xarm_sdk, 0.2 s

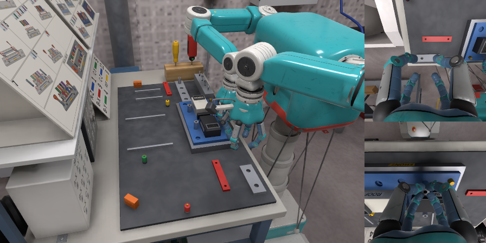R 316 55 80, 10 1 -99, 71 70 8, 8, tips 0 -10 121, 10 0 121, 0 12 121, -11 0 121. L 370 310 199, 0 -1 -100, 69 -72 1, 44, tips 0 29 123, 28 0 123, 0 -28 123, -28 0 123. Base. Camera 625 780 636, -17 -79 -60, -98 21 1
right.set_servo_cartesian([316.0, 55.1, 79.9, 175.7, 3.8, 134.4])
right.set_gripper_position(54)
right.move_thumb(0.0, -9.8, 121.2)
right.move_index(10.1, 0.0, 121.3)
right.move_middle(0.0, 11.5, 121.0)
right.move_ring(-11.4, 0.0, 120.7)
left.set_servo_cartesian([370.0, 309.5, 199.1, 179.7, 0.2, 43.7])
left.set_gripper_position(294)
left.move_thumb(0.0, 28.9, 122.9)
left.move_index(28.3, 0.0, 123.1)
left.move_middle(0.0, -28.2, 123.0)
left.move_ring(-28.2, 0.0, 123.1)
base.move(0.0, 0.0, 0.0)

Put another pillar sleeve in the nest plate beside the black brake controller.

right.set_servo_cartesian([319.8, 55.3, 78.7, 179.1, 0.7, 134.6])
right.set_gripper_position(1)
right.move_thumb(0.0, 15.1, 101.7)
right.move_index(-23.8, 1.0, 90.8)
right.move_middle(0.0, -21.9, 92.5)
right.move_ring(21.1, 1.0, 93.2)
left.set_servo_cartesian([369.7, 309.5, 199.2, 179.7, 0.2, 43.7])
left.set_gripper_position(297)
left.move_thumb(0.0, 28.6, 123.6)
left.move_index(28.7, 0.0, 123.2)
left.move_middle(0.0, -28.3, 123.1)
left.move_ring(-28.4, 0.0, 123.3)
